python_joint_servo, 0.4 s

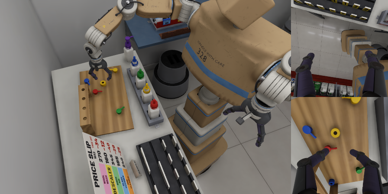R joints 103 30 -129 58 -68 27 -22, 489 -396 964, -1 1 -100, -78 63 1, 52, tips 0 -35 146, 0 34 147. L joints 160 45 -115 132 -79 52 -99, 248 289 1206, 0 0 -100, 0 -100 0, 126, tips 0 75 146, 0 -74 147. Torso joints 565. Base. Camera 717 364 1876, -32 -46 -83, -82 57 0
right.servo_j([1.804, 0.529, -2.246, 1.010, -1.179, 0.466, -0.386])
right.gripper.move(0.052)
right.move_thumb(0.000, -0.035, 0.146)
right.move_index(0.000, 0.034, 0.147)
left.servo_j([2.794, 0.781, -2.012, 2.304, -1.380, 0.915, -1.722])
left.gripper.move(0.126)
left.move_thumb(0.000, 0.075, 0.146)
left.move_index(0.000, -0.074, 0.147)
torso.move(0.565)
base.move(0.000, 0.000, 0.000)

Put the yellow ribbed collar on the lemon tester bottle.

right.servo_j([1.691, 0.589, -2.201, 0.923, -1.149, 0.409, -0.668])
right.gripper.move(0.053)
right.move_index(0.000, 0.035, 0.147)
left.servo_j([2.796, 0.779, -2.012, 2.301, -1.383, 0.917, -1.725])
torso.move(0.564)
